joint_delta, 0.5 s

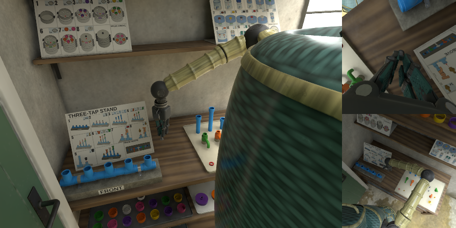R joints 101 20 62 102 -84 -65 134, 690 49 164, -1 0 -100, 83 56 -1, 11. Torso joints 773. Base. Camera -90 328 722, 81 -34 -48, -41 -91 -4

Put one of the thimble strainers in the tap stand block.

R481377537416525480391489 T499 B500500500
